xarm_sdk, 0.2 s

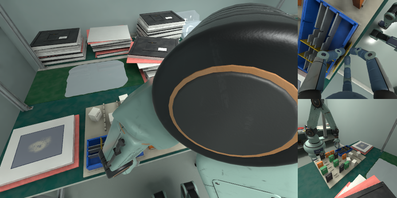R 255 231 811, 26 -6 -96, -97 -1 -26, 15, tips 0 -16 147, 13 8 147, -13 8 147. Base. Camera 52 190 1437, 63 -17 -75, -26 -96 0
arm.set_servo_cartesian([254.6, 230.9, 811.2, -165.0, -3.5, -90.2])
arm.set_gripper_position(89)
arm.move_thumb(0.0, -15.5, 146.7)
arm.move_index(13.2, 7.8, 146.7)
arm.move_middle(-13.4, 7.6, 146.7)
base.move(0.0, 0.0, 0.0)

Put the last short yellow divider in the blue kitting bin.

arm.set_servo_cartesian([251.4, 230.7, 811.2, -165.0, -3.5, -90.2])
arm.set_gripper_position(91)
arm.move_index(13.6, 8.1, 146.8)
arm.move_middle(-14.0, 7.6, 146.6)
base.move(0.0, -0.1, 0.0)
